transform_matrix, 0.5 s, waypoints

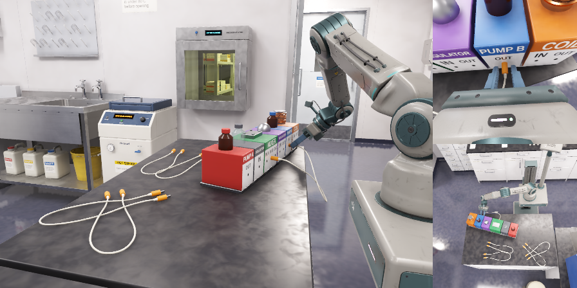R 311 -578 908, 68 -18 -71, -25 -97 0, 27. Base. Camera 320 667 1203, 24 -94 -24, -97 -25 1
matrix: 0.684 -0.253 0.684 0.311 -0.178 -0.967 -0.180 -0.578 0.707 0.001 -0.707 0.908; gripper: 0.027
base: 0.000 0.000 0.000

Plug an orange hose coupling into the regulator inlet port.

matrix: 0.688 -0.246 0.682 0.302 -0.173 -0.969 -0.175 -0.573 0.704 0.002 -0.710 0.915; gripper: 0.026
base: 0.000 0.000 -0.002
